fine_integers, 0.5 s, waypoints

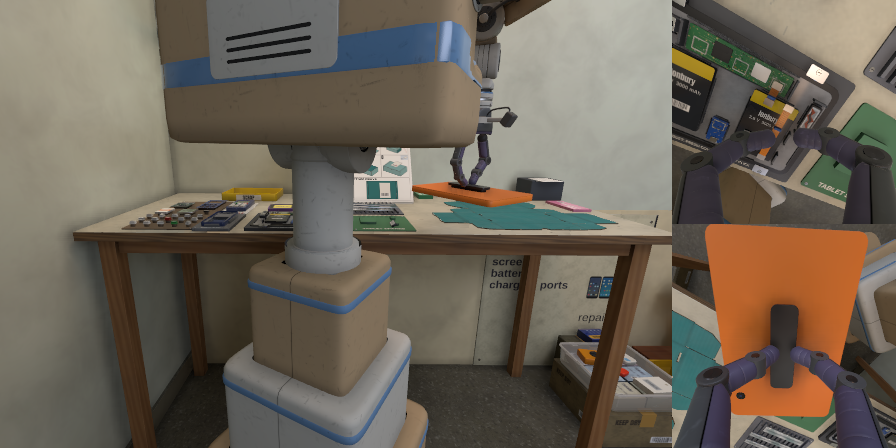R 333 -166 939, 0 0 -100, -87 50 0, 10, tips 0 -13 144, 0 14 145. L 320 204 849, -1 0 -100, 87 -50 0, 15, tips 0 17 130, 0 -15 130. Base. Camera -453 -287 1029, 84 48 -25, 50 -87 1
33286,-16567,93863,-15681,27189,-17,987,0,-1271,14359,0,1375,14487,32042,20422,84864,-27170,-15748,100,1518,0,1651,13014,0,-1527,13038,0,0,0

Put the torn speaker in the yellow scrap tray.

33296,-16586,93880,-15680,27188,-17,0,0,2291,11879,0,-3476,10321,35066,19333,84048,-29678,-10470,-6,1542,0,1645,13022,0,-1559,13054,1,4,0
